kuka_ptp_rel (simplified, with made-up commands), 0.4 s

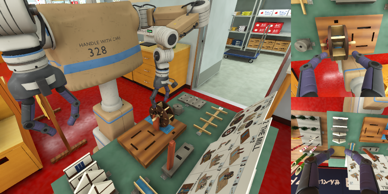R joints 139 45 -123 124 -75 30 73, 320 -312 362, 0 0 -100, 0 100 0, 26, tips 0 -22 146, 0 21 146. L joints 96 14 -109 121 -68 -6 -77, 278 115 179, 0 -8 -100, -3 -100 8, 66, tips 0 42 146, 0 -41 146. Torso joints 618. Base. Camera 646 -341 597, -60 58 -55, 72 70 -4

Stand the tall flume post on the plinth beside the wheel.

L: PTP_REL {A1 9.51, A2 5.76, A3 2.30, A4 3.87, A5 -1.10, A6 10.87, A7 23.52}
L: GRIP(66.4)
